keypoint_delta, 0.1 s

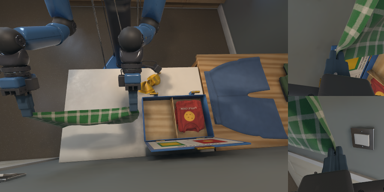R -351 507 101, 6 58 -82, 3 -82 -58, 2. L -1 503 124, 5 57 -82, -5 82 57, 2. Base. Camera 947, 7 95 31, 100 -7 0

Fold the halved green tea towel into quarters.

R500500500498495497498502502 L500501499500497498500504503 B500500500
